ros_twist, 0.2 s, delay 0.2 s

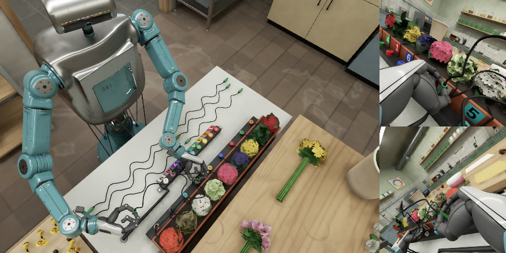R 588 -295 1027, 8 99 -12, 100 -8 0, 2, tips 18 34 106, 18 57 108, 7 45 63. L 670 -29 926, 74 -52 -43, -57 -82 0, 1, tips 17 -36 106, 20 -58 109, 6 -45 63. Base. Camera 808 -325 1945, -30 40 -87, 74 67 5

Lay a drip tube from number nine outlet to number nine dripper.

right_twist: {linear: {x: 0.000, y: 0.000, z: 0.000}, angular: {x: 0.00, y: 0.00, z: 0.00}}
right_gripper: {position: 0.000}
right_thumb: {thumb_x: 0.000, thumb_y: 0.000, thumb_z: 0.000}
right_index: {index_x: 0.000, index_y: 0.000, index_z: 0.000}
right_middle: {middle_x: 0.000, middle_y: 0.000, middle_z: 0.000}
left_twist: {linear: {x: -0.001, y: 0.000, z: -0.029}, angular: {x: 0.02, y: 0.04, z: 0.00}}
left_gripper: {position: 0.000}
left_thumb: {thumb_x: 0.000, thumb_y: 0.000, thumb_z: 0.000}
left_index: {index_x: 0.000, index_y: 0.000, index_z: 0.000}
left_middle: {middle_x: 0.000, middle_y: 0.000, middle_z: 0.000}
cmd_vel: {linear: {x: 0.000, y: 0.000}, angular: {z: 0.00}}
